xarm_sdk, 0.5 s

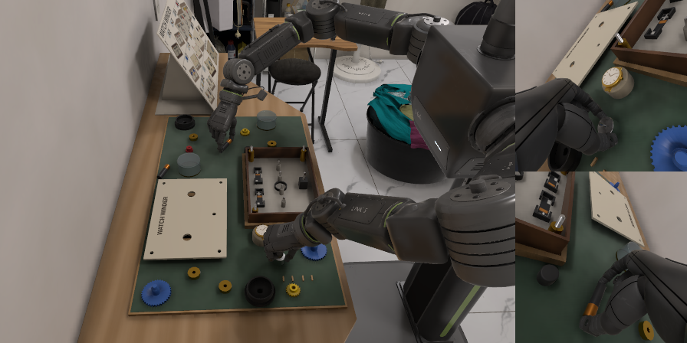R 569 -208 844, 0 0 -100, 50 86 0, 31, tips 13 8 104, 13 67 105, 6 37 54, -8 35 49, -18 34 44. L 457 179 849, 0 0 -100, -94 35 0, 11, tips 13 -22 105, 13 -55 106, 6 -38 54, -8 -35 48, -18 -35 44. Base. Camera 552 685 1539, -6 -74 -67, -100 6 3
right.set_servo_cartesian([569.2, -208.4, 843.5, 179.8, 0.0, 149.8])
right.set_gripper_position(325)
right.move_thumb(12.5, 8.3, 104.1)
right.move_index(12.8, 66.5, 105.2)
right.move_middle(5.7, 36.9, 54.3)
right.move_ring(-8.3, 34.7, 49.0)
right.move_little(-17.8, 34.4, 44.1)
left.set_servo_cartesian([457.0, 178.8, 848.8, 179.9, 0.0, -110.4])
left.set_gripper_position(121)
left.move_thumb(12.7, -22.5, 104.8)
left.move_index(12.9, -55.2, 105.5)
left.move_middle(5.5, -37.9, 54.2)
left.move_ring(-8.1, -35.1, 48.0)
left.move_little(-18.3, -34.8, 43.8)
base.move(0.0, 0.0, 0.0)

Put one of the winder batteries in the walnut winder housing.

right.set_servo_cartesian([569.2, -208.6, 851.9, 179.8, 0.0, 149.7])
right.set_gripper_position(339)
right.move_thumb(12.7, 7.0, 104.2)
right.move_index(12.6, 67.7, 105.2)
right.move_middle(5.7, 36.9, 54.2)
right.move_ring(-8.3, 34.8, 48.8)
right.move_little(-17.5, 34.4, 44.0)
left.set_servo_cartesian([457.1, 178.6, 848.6, 179.9, -0.1, -110.4])
left.set_gripper_position(0)
left.move_thumb(13.0, -31.0, 102.4)
left.move_index(13.9, -47.1, 103.5)
left.move_middle(5.5, -37.4, 54.6)
left.move_ring(-8.1, -34.8, 48.3)
left.move_little(-18.1, -34.9, 43.9)
base.move(-0.1, -0.1, 0.0)
